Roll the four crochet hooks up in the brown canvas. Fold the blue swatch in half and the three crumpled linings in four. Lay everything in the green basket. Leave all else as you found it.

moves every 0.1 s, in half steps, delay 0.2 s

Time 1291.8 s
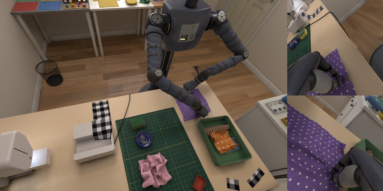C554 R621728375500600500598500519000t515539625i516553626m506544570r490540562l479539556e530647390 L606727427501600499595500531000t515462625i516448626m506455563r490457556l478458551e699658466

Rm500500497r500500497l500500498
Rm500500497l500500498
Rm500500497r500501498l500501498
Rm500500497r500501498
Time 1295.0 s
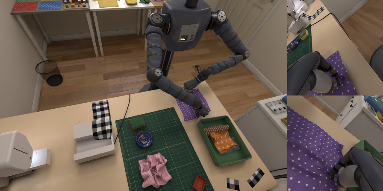C554 R621725375500600500598500519000t514541625i517554626m506545563r490543556l478542551e528645389 L606724427501600499595500531000t515462625i516448626m506455563r490457556l478458551e700656465

R500472500 L500476500
R498468501 L498474501
R496468502 L498470501503502501500
R496466500500498500500e487474493 L496468500
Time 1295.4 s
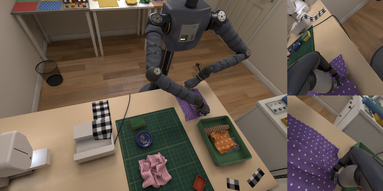C554 R621719375500600500598500519000t514541625i517554626m506545563r490543556l478542551e527641388 L606719427500600499595500531000t515462625i516448626m506455563r490457556l478458551e701654465

R492466497500496500500e489474492 L492468497503504501500
R489464497500496500500 L490468498504504500500
R487464498500496500500 L487466498
R487464498 L487466498503502501500
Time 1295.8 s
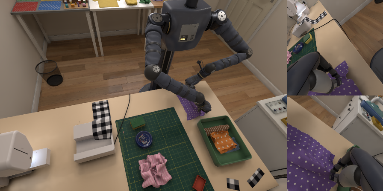C554 R619712375500600500598500521000t514541625i517554626m506545563r490543556l478542551e524636386 L605712427500600501596500529000t515462625i516448626m506455563r490457556l478458551e701651462

R487466498500496500500 L488466499504504503500
R490466498 L490468498
R492468497 L492468497503502501500
R493470499503498501500 L493470499504502500500
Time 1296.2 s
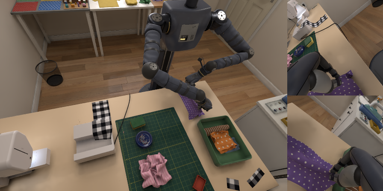C554 R617705374500600500597500523000t514541625i517554626m506545563r490543556l478542551e521634386 L603705427499600503596500528000t515462625i516448626m506455563r490457556l478458551e701650459

R493472499 L495472498
R495474498500498500500 L495474498503500501500e500484487
R495476498 L495476498
R496478500 L495478498503502501500
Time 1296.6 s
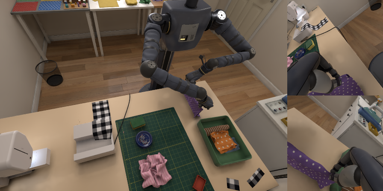C554 R615698374500600501597500524000t514541625i517554626m506545563r490543556l478542551e518630385 L601698426499600506596499526000t515462625i516448626m506455563r490457556l478458551e700646455

R497480499 L496480500
R497482499 L496482500
R497484499e495484498 L496486500
L497492499
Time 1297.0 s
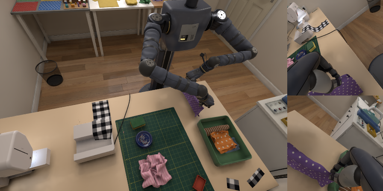C554 R614694374500600500597500525000t514541625i517554626m506545563r490543556l478542551e517628385 L600694426499600507597499526000t515462625i516448626m506455563r490457556l478458551e700644453

hold
hold
hold
hold
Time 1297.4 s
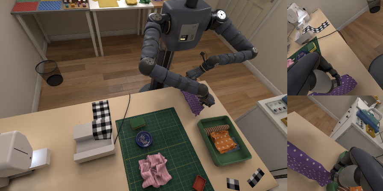C554 R614692374500600500597500525000t514541625i517554626m506545563r490543556l478542551e517626385 L600692426499600507597500525000t515462625i516448626m506455563r490457556l478458551e699644453

hold
hold
hold
hold
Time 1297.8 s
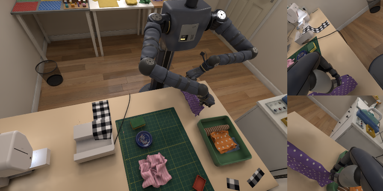C554 R614692374500600500597500525000t514541625i517554626m506545563r490543556l478542551e517626385 L600692426499600507597500525000t515462625i516448626m506455563r490457556l478458551e699644453

hold
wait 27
R500504500 L502504499
R500510500 L504510500
R503514501 L504514500
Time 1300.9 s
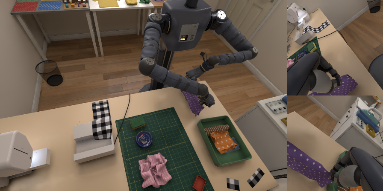C554 R614692374500600500597500525000t514541625i517554626m506545563r490543556l478542551e517626385 L600692426499600507597500525000t515462625i516448626m506455563r490457556l478458551e699644453

R505516502 L505516502
R506516503 L507516501
R506516503 L508514503
R508514503 L508514503
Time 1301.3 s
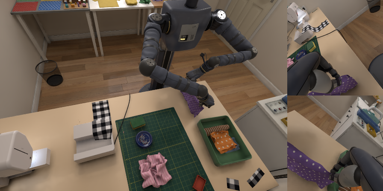C554 R615695374500600501597500525000t514541625i517554626m506545563r490543556l478542551e518628385 L601695426499600507597499525000t515462625i516448626m506455563r490457556l478458551e700645455

R510514502 L510514502
R513512502 L514512502497500499500
R516510505 L518510504
R520510508 L520508508
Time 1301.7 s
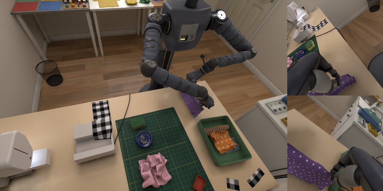C554 R616698374500600500597500525000t514541625i517554626m506545563r490543556l478542551e520630385 L603698426499600507597499526000t515462625i516448626m506455563r490457556l478458551e701645457

R523510509 L523508509
R524508508 L524508508
R526508507 L524510508
R525510505 L524512508497500499500
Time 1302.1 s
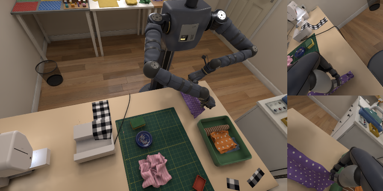C554 R621701376500600501597500525000t514541625i517554626m506545563r490543556l478542551e525632385 L608700428499600506597500525000t515462625i516448626m506455563r490457556l478458551e705645462

R524512508 L523512506
R523516506e528504501 L523514506
R522518507 L523518506
R521520505 L522520507
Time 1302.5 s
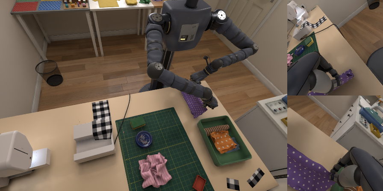C554 R626703377500600501597500525000t514541625i517554626m506545563r490543556l478542551e530633386 L613703429499600505597500526000t515462625i516448626m506455563r490457556l478458551e707643467

R522522507 L522522507497500499500
R523522506 L522522507
R522522507 L523522506
R522522507 L523522506
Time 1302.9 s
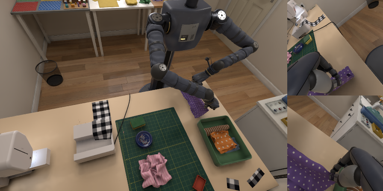C554 R631708378500600501597500525000t514541625i517554626m506545563r490543556l478542551e536636387 L618707430499600504597500525000t515462625i516448626m506455563r490457556l478458551e709643472

R523522506 L523522506
R524522508 L522524507497500499500
R522522507 L523524506
R523522506 L524522508
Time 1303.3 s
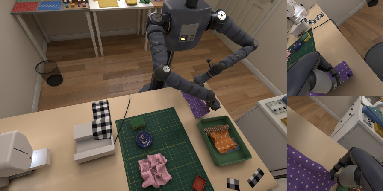C554 R636713380500600501597500525000t514541625i517554626m506545563r490543556l478542551e541640389 L623712431500600503597500526000t515462625i516448626m506455563r490457556l478458551e711643476

R523524506 L523522506
R524522508 L524522508
R523520506 L524522508
R522520507 L522520507497500499500
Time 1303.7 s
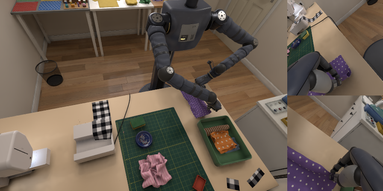C554 R641718381500600501597500525000t514541625i517554626m506545563r490543556l478542551e547643391 L628717433500600502597500526000t515462625i516448626m506455563r490457556l478458551e712642480

R522520507 L523520506
R523518506 L523518506
R523516506 L522516507
R522514507 L522514507
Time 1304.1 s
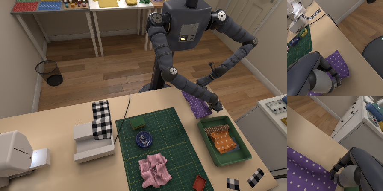C554 R646722382500600501597500525000t514541625i517554626m506545563r490543556l478542551e553647394 L633722434500600501597500526000t515462625i516448626m506455563r490457556l478458551e713641483

R522514507 L522514507497500499500
R522514507 L521512505
R520510508 L521510505
R518508504 L519510506
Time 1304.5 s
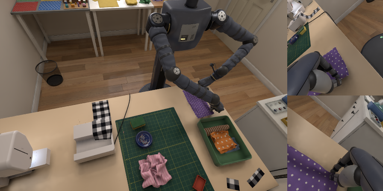C554 R651725383500600501597500525000t514541625i517554626m506545563r490543556l478542551e559649398 L638725435500600500597500525000t515462625i516448626m506455563r490457556l478458551e714640486

R515508503 L516508505
R513506504 L513506504
R513504504 L513504504
R513504502 L511504503
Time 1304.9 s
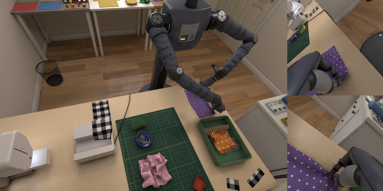C554 R655727384500600501597500525000t514541625i517554626m506545563r490543556l478542551e563650401 L642727436500600500597500526000t515462625i516448626m506455563r490457556l478458551e714640488

R511502503 L511502503497500499500e503492501
hold
L500500500500500500500
hold
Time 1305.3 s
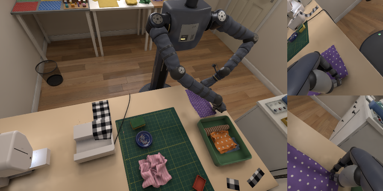C554 R657728385500600501597500525000t514541625i517554626m506545563r490543556l478542551e566651402 L644727437501600499597500526000t515462625i516448626m506455563r490457556l478458551e715638489

R500500500 L500500500
hold
hold
R500500500t503523490i504477489 Lt502476490i504523489
Rt502512495i502488495m500499503r500499502l501499502 Lt501487495i502512495m500501503r500501502l500501501
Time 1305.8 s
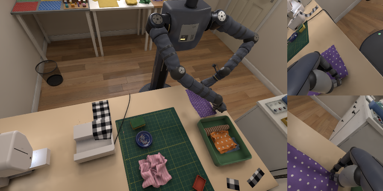C554 R657728385500600500597500525000t514541625i517554626m506545563r490543556l478542551e566651402 L644727437501600499597500525000t515462625i516448626m506455563r490457556l478458551e715638489

Rt501492499i499507499m500498507r500498506l501499503 Lt500506499i499492500m500500506r500501504l501502505
Rt501480499i499519499m500500508r500499506l501498507 Lt499519500i498480500m500501510r500502508l501502507
Rt501477500i498522499m500501507r500499504l500499504 Lt500521500i499477499m500500508r500501505l501501504
Rt500483500i499517500m500500505r500500502 Li499483499l500500502
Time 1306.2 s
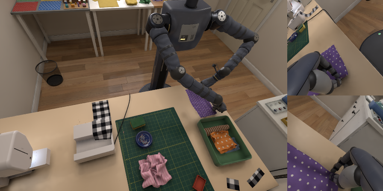C554 R657728385500600500597500525001t515535624i516559625m507543569r490541561l479541554e566651402 L644727437501600499597500526002t515466624i516442626m506456569r490459560l478460555e715638489

Rt500493500i499506500r500500502l500500502 Lt500506500i500494500m500500502r500500502l500500502
Rt500499500r500500502 Lt500501500l500501502
Ri500499500r500500502 Lr500500502l500500501
Rr500500502l500500501 Li500501500r500500502l501500501
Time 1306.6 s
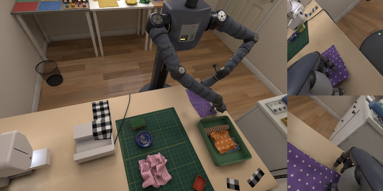C554 R657728385500600500597500525025t515519624i515575625m507543574r490541564l479540558e566651402 L644727437501600499597500526025t515481625i515425626m506456574r490459564l478461559e715638489

hold
Rr500499501 Lr500501501
Rr500499501l501499501
hold
R500498500 L500498500
R500492500 L500492500
R500484500 L500484500
R500474500 L498474501
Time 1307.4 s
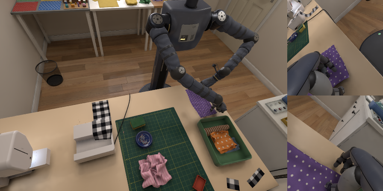C554 R657727385500600500597500525025t515519624i515575625m507543574r490540566l479539560e566650402 L644727437501600499597500525025t515481624i515426626m506456574r490460566l479461560e715638489

R497466499 L498466501
R497462499500504500500 L500462500500496500500
R496462500502508499500e477486482 L502464499501492502500
R488468499504514500500e469496484 L504470498503486501500
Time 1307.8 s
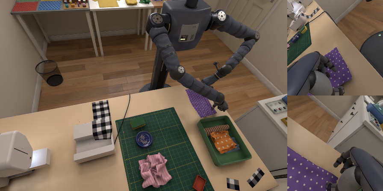C554 R657720385500600500597500524025t515519624i515575625m507543574r490540566l479539560e563647398 L644720437501600499596500527025t515481624i515426626m506456574r490460566l479461560e716635491

R481472499504518500500 L507476496504482503500
R474478498504520500500 L512480496504482503500
R468478499504520500500 L513482495504482503500
R462482500505520502500 L515484494504480503500
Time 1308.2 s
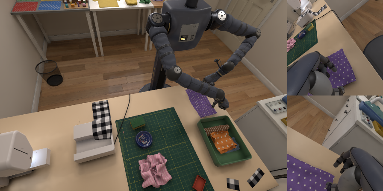C554 R654715385500600502599499513025t515519624i515575625m507543574r490540566l479539560e558646395 L645715437499600501593500536025t515481624i515426626m506456574r490460566l479461560e717632494

R459482499504520500500 L516486492504480503500
R457484500504520500500 L518488491504480503500
R457486500504520500500 L518488491504480503500
R457490500505520502500 L516488492503482501500
